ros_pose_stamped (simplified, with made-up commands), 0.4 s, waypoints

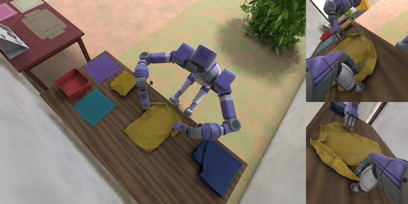R 544 -174 17, 0 0 -100, 53 85 0, 26, tips 15 27 125, 21 67 125, 4 68 125, -12 68 121. L 525 155 17, 0 0 -100, -3 100 0, 34, tips 15 -22 125, 21 -71 125, 4 -71 125, -12 -72 121. Base. Camera 968 188 1196, -37 -26 -89, -67 74 6
right_pose: {position: {x: 0.5442, y: -0.1742, z: 0.0172}, orientation: {x: 0.278, y: 0.961, z: -0.002, w: 0.000}}
right_gripper: {position: 0.0256}
right_thumb: {thumb_x: 0.0150, thumb_y: 0.0266, thumb_z: 0.1245}
right_index: {index_x: 0.0211, index_y: 0.0667, index_z: 0.1254}
right_middle: {middle_x: 0.0041, middle_y: 0.0677, middle_z: 0.1253}
right_ring: {ring_x: -0.0121, ring_y: 0.0678, ring_z: 0.1212}
left_pose: {position: {x: 0.5248, y: 0.1551, z: 0.0172}, orientation: {x: -0.016, y: 1.000, z: 0.001, w: 0.001}}
left_gripper: {position: 0.0339}
left_thumb: {thumb_x: 0.0152, thumb_y: -0.0220, thumb_z: 0.1246}
left_index: {index_x: 0.0209, index_y: -0.0712, index_z: 0.1253}
left_middle: {middle_x: 0.0043, middle_y: -0.0706, middle_z: 0.1247}
left_ring: {ring_x: -0.0120, ring_y: -0.0722, ring_z: 0.1215}
base: {forward: 0.0000, left: 0.0000, turn_left: 0.000}

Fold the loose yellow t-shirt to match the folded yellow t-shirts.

right_pose: {position: {x: 0.5441, y: -0.1746, z: 0.0126}, orientation: {x: 0.278, y: 0.961, z: -0.002, w: 0.000}}
right_gripper: {position: 0.0260}
right_thumb: {thumb_x: 0.0150, thumb_y: 0.0263, thumb_z: 0.1250}
right_index: {index_x: 0.0211, index_y: 0.0672, index_z: 0.1255}
right_middle: {middle_x: 0.0036, middle_y: 0.0676, middle_z: 0.1253}
right_ring: {ring_x: -0.0121, ring_y: 0.0677, ring_z: 0.1213}
left_pose: {position: {x: 0.5248, y: 0.1554, z: 0.0137}, orientation: {x: -0.016, y: 1.000, z: 0.003, w: -0.001}}
left_gripper: {position: 0.0345}
left_thumb: {thumb_x: 0.0153, thumb_y: -0.0226, thumb_z: 0.1249}
left_index: {index_x: 0.0209, index_y: -0.0713, index_z: 0.1254}
left_middle: {middle_x: 0.0033, middle_y: -0.0716, middle_z: 0.1257}
base: {forward: 0.0001, left: 0.0000, turn_left: 0.000}
